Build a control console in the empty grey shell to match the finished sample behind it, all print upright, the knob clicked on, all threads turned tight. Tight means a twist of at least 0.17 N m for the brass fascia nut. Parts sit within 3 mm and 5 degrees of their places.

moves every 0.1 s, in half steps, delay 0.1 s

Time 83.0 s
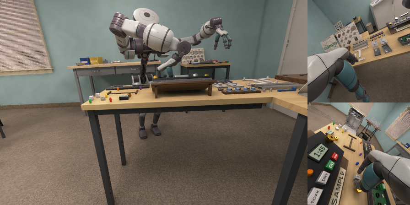C518 R511544477495600501404495528014t522534653i523583655m508554593e446449504 L646487583500600499468501595119t522514652i530370654m506370654e627457719

R500500500500498500500
hold
hold
Rt500501500i500496499
Rt500504500i501493500
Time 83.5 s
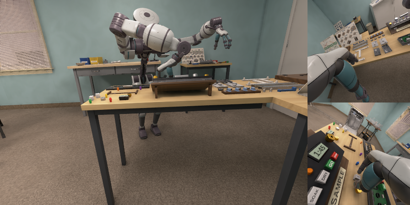C518 R511544477495600501404495527014t522534653i523583655m508554593e446449504 L646487583500600499468501595119t522514652i530370654m506370654e627457719

hold
Rt500504500i501495500
Rt499504500i500494500
Ri500494500
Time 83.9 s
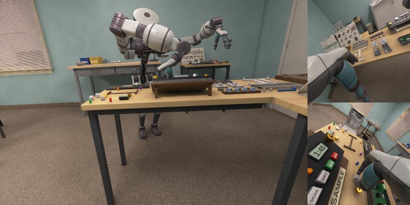C518 R511544477495600501404495527007t522538653i524576655m508554593e446449504 L646487583500600499468501595119t522514652i530370654m506370654e627457719

Rt499504500i500494500
Rt501502500i501497499
Rt501507498i501493497m500500498
Rt502511497i502489496m500499496
